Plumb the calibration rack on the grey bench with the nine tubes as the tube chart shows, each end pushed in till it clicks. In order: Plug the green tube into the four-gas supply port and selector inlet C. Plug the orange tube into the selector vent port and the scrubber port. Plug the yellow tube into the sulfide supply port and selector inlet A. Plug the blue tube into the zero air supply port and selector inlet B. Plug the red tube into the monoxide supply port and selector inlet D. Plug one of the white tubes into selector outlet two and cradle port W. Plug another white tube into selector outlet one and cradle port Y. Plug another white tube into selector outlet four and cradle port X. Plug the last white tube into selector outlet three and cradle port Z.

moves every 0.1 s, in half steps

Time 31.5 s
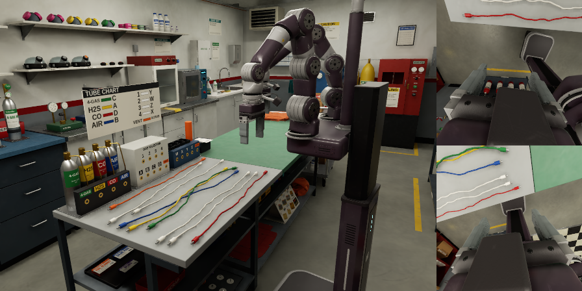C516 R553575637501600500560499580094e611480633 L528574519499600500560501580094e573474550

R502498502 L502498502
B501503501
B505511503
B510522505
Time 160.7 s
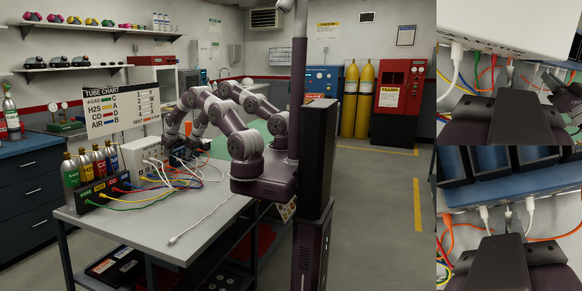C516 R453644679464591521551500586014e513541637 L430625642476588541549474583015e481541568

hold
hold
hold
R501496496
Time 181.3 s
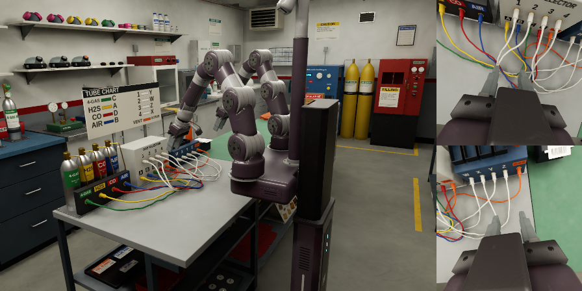C516 R497603682462590522550500587042e549506624 L444602594462590523550499587043e500507539

L501498496498500498500
hold
R504498497
L502498498
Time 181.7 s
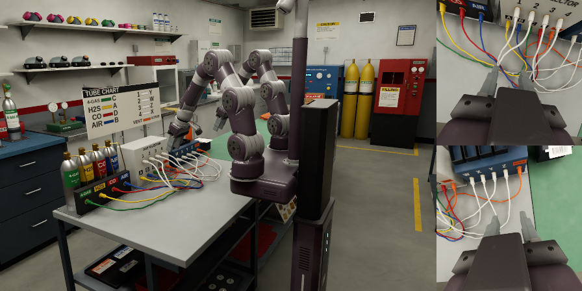C516 R497603682461590521550501587045e549506625 L445602593463590521550500587046e500507539

hold
hold
R500498498
hold
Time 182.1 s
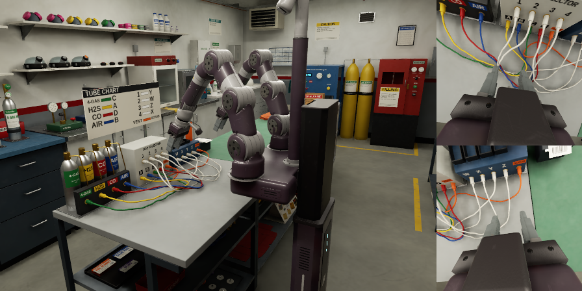C516 R497603682461590521550501587045e549506625 L445602593463590521550500587046e500507539

hold
hold
hold
hold
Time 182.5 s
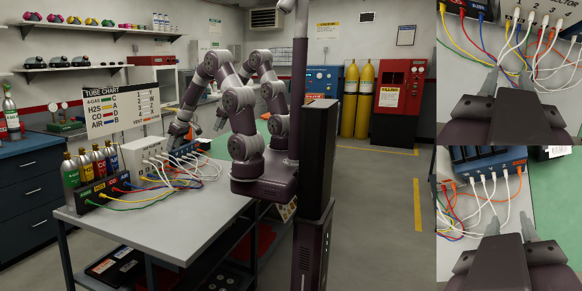C516 R497603682461590521550501587045e549506625 L445602593463590521550500587046e500507539

hold
hold
hold
hold
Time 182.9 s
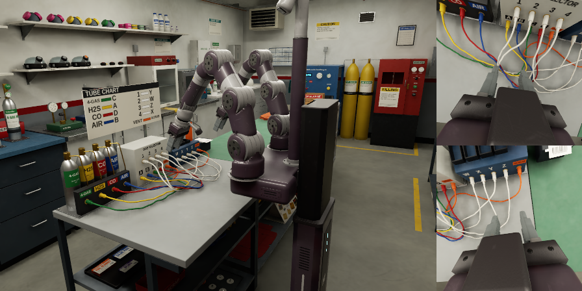C516 R497603682461590521550501587045e549506625 L445602593463590521550500587046e500507539

done
